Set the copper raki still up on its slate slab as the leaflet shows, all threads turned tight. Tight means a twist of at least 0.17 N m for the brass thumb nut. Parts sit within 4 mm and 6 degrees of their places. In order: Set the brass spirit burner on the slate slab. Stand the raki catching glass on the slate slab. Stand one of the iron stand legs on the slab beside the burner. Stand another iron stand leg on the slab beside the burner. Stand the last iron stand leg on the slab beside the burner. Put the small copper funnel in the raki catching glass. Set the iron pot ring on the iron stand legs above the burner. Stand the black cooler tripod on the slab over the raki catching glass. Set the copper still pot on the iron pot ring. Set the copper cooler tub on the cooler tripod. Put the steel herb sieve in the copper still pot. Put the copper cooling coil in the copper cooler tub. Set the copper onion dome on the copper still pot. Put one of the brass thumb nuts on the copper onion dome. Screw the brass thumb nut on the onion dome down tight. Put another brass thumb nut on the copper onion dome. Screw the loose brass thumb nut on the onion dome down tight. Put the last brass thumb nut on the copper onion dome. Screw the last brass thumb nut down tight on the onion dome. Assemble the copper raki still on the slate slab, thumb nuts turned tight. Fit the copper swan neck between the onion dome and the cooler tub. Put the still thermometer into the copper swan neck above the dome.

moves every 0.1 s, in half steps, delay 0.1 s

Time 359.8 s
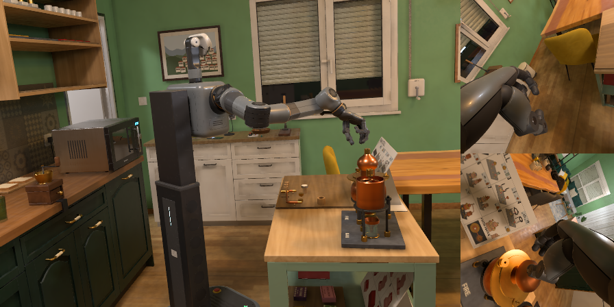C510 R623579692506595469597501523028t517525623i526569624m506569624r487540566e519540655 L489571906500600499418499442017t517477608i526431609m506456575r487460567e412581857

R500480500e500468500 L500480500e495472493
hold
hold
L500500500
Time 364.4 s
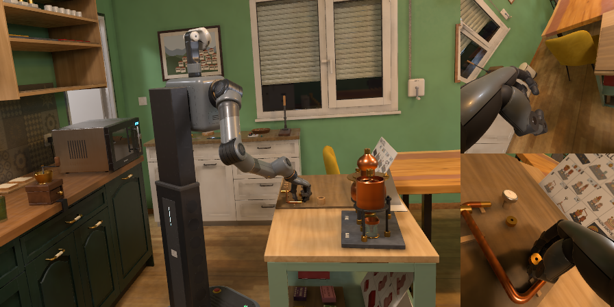C510 R569658751496600508595501532021t517525623i525562625m506563624r487540566e492577677 L489568906500600499418499442017t517477608i526431609m506456575r487460567e411575856

Rt501514497i500494499m500493498
Rr500500497
Rt500508498i500496499m500495498r500500497
Rt500509498i500495499m500494498r500500497
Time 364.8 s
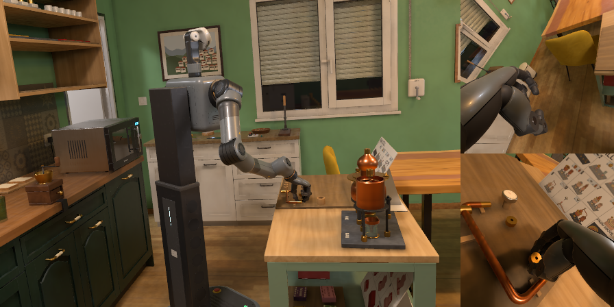C510 R569658751496600508595501532017t517528623i525563625m506561625r487540564e492577677 L489568906500600499418499442017t517477608i526431609m506456575r487460567e411575856

Rt501510497i500495498r500500497
Rr500500497
Rt501512497
R502496499r500501498
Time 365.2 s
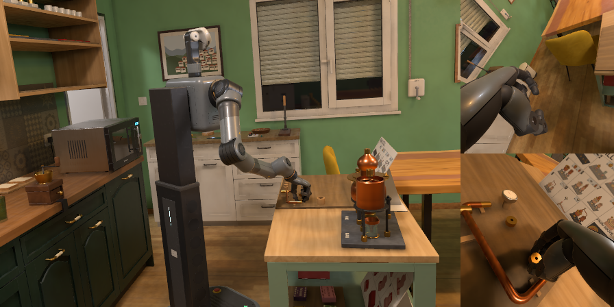C510 R569658751496600508595501532017t517527623i525562624m506561625r487540560e492577677 L489568906500600499418499442017t517477608i526431609m506456575r487460567e411575856

R502474493500502500500r500501498
R504450482500506500500m500494497
R506438453500518500500
R510438422500528500500t500512497i500494498m500493497r500501499e468464465
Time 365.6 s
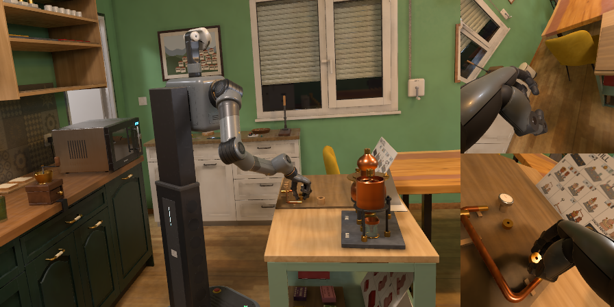C510 R570653749496600508595501530017t517528623i525563624m506561625r487541557e491575675 L489568906500600499418499442017t517477608i526431609m506456575r487460567e411575856

R512442406500532500500e464460464
R514444403500534500500r500502499e461462469
R514444403500534500500
R516444405500534500500
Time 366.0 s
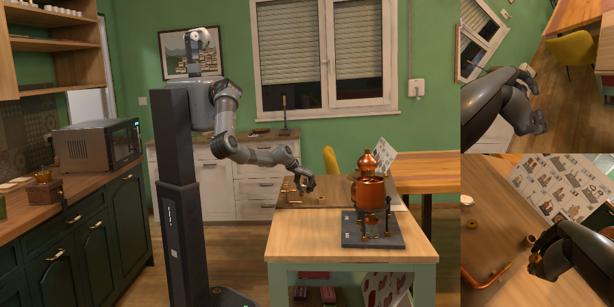C510 R572641734498600509599501511017t517528623i525562624m506561625r487542557e483567668 L489568906500600499418499442017t517477608i526431609m506456575r487460567e411575856

R519444408498534501500
R524442408498536501500
R531442410500536500500e493478488
R539442413500534500500e506482487
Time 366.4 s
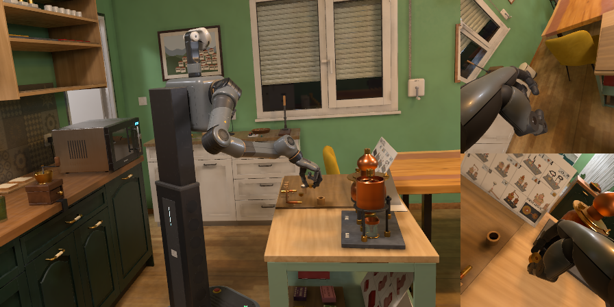C510 R576629713500600509599501486017t517528623i525562624m506561625r486543556e477561664 L489568906500600499418499442017t517477608i526431609m506456575r487460567e411575856

R546442417498534501500e517492489
R550442420498536501500e527498492
R555444424500536500500e538502494
R561444427497534499500e550506497
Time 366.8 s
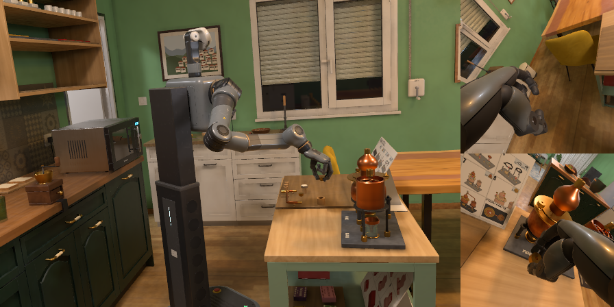C510 R586615692502600509590502457017t517528623i525562624m506561625r486543556e480558662 L489568906500600499418499442017t517477608i526431609m506456575r487460567e411575856

R566444431497534499500e561506497
R569444432500534500500e570504498
R571446433500534500500e575500500
R570452434498534501500e578498503
